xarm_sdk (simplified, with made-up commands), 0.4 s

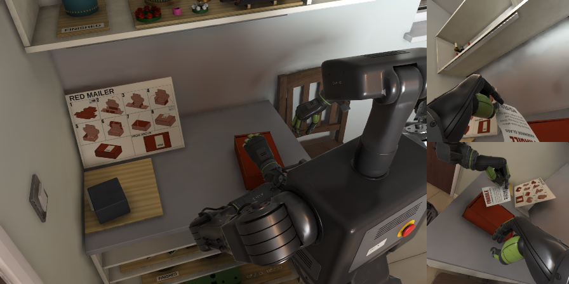R 487 -310 923, 2 3 -100, 40 92 4, 15, tips 15 32 124, 24 62 125, 6 62 125, -10 40 66, -21 39 59. L 517 -93 967, 89 -22 -41, -45 -15 -88, 0, tips 8 -44 122, 18 -46 123, 6 -45 63, -10 -43 56, -22 -42 51. Base. Camera -242 477 1794, 66 -36 -66, -50 -86 -3
right.set_servo_cartesian([487.1, -310.5, 923.3, 178.0, 0.1, 156.4])
right.set_gripper_position(135)
right.move_thumb(15.0, 31.8, 124.2)
right.move_index(23.8, 61.9, 125.4)
right.move_middle(6.4, 62.2, 125.0)
right.move_ring(-9.7, 40.3, 66.1)
right.move_little(-21.2, 39.3, 59.4)
left.set_servo_cartesian([516.8, -92.6, 966.9, -115.0, -13.5, -97.7])
left.set_gripper_position(0)
left.move_thumb(8.4, -44.0, 122.0)
left.move_index(18.5, -46.3, 123.2)
left.move_middle(6.2, -45.2, 62.8)
left.move_ring(-10.0, -43.4, 55.8)
left.move_little(-21.8, -41.7, 50.8)
base.move(0.0, 0.0, 0.0)

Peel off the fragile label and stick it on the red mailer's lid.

right.set_servo_cartesian([487.2, -310.4, 923.3, 178.1, 0.1, 156.4])
right.set_gripper_position(137)
right.move_thumb(15.2, 32.0, 124.2)
right.move_middle(6.4, 62.2, 124.9)
right.move_ring(-9.8, 41.1, 65.4)
right.move_little(-21.0, 39.3, 59.4)
left.set_servo_cartesian([517.9, -93.1, 982.8, -114.5, -19.9, -97.5])
left.move_thumb(15.4, -54.9, 118.2)
left.move_index(19.7, -36.3, 118.0)
left.move_ring(-10.2, -43.2, 55.3)
left.move_little(-21.1, -40.9, 51.6)
